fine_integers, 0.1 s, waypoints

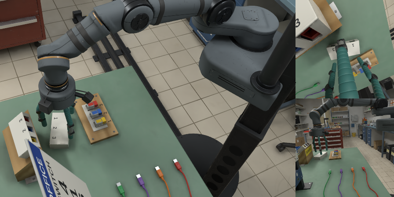R 414 538 914, 0 0 -100, 94 -34 0, 96. Base. Camera -62 947 1842, 27 -57 -78, -82 -56 12
41442,53815,91428,-25668,-18094,-8,9625,0,0,0

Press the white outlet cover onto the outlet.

41487,53364,88833,-25634,-18125,-26,9627,34,-26,-3
